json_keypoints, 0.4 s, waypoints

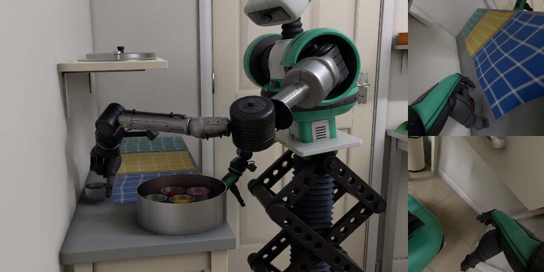R 193 -256 604, -16 -4 -99, 97 17 -17, 96, tips 15 -12 123, 21 106 124, 4 106 125, -13 107 122, -28 104 102. L 599 146 854, 17 2 -99, -6 100 1, 54, tips 15 0 124, 15 -94 126, 6 -44 74, -10 -40 66, -22 -39 59. Base. Camera 506 1237 1211, -14 -97 -21, -99 15 -2
{"right": {"points": [212.4, -251.6, 721.9, 136.4, -265.9, 613.4, 249.0, -246.2, 593.9], "thumb": [15.0, -12.1, 123.1], "index": [21.1, 105.7, 124.2], "middle": [4.0, 106.3, 125.3], "ring": [-12.5, 106.7, 121.6], "little": [-28.1, 104.4, 102.2]}, "left": {"points": [579.0, 144.0, 972.2, 597.1, 183.1, 854.2, 601.5, 109.1, 853.6], "thumb": [14.8, 0.3, 124.5], "index": [15.1, -94.1, 125.7], "middle": [6.3, -43.5, 74.1], "ring": [-10.3, -40.2, 66.0], "little": [-21.8, -38.9, 59.1]}, "base": [0.0, 0.0, 0.000]}

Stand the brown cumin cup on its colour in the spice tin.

{"right": {"thumb": [14.9, -12.0, 123.1]}, "left": {"points": [596.8, 143.3, 971.7, 615.3, 182.6, 853.9, 619.8, 109.0, 853.1], "index": [15.1, -94.3, 125.7], "middle": [6.3, -43.3, 73.7], "ring": [-10.3, -40.1, 65.3], "little": [-21.5, -38.8, 59.1]}, "base": [-0.1, 0.2, 0.000]}
